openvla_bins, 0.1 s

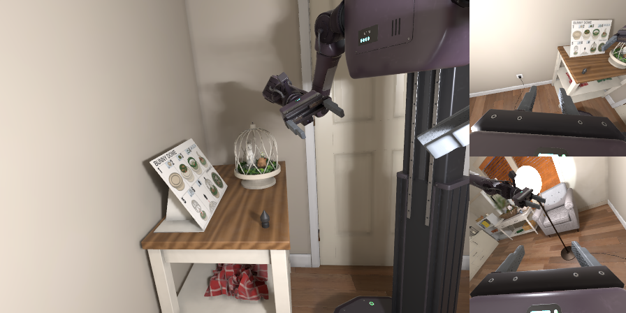R 212 -83 622, 26 52 -81, -87 49 4, 96. L 264 -19 333, -66 55 52, 45 -26 85, 44. Base. Camera 448, -12 -96 -24

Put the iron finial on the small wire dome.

123 138 138 141 123 131 147 128 128 128 128 128 128 103 128 128 128
